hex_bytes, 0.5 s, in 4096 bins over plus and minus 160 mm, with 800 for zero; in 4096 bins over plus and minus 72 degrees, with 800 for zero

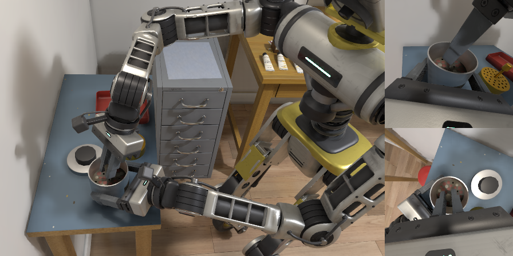R -128 608 443, -23 95 -22, -69 0 73, 14. L -130 651 445, -90 26 35, 36 0 93, 87. Base. Camera 695, 7 71 70, 99 -10 0

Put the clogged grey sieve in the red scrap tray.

91288939A7EA7FA841FFF8008008008008008004BB800800800
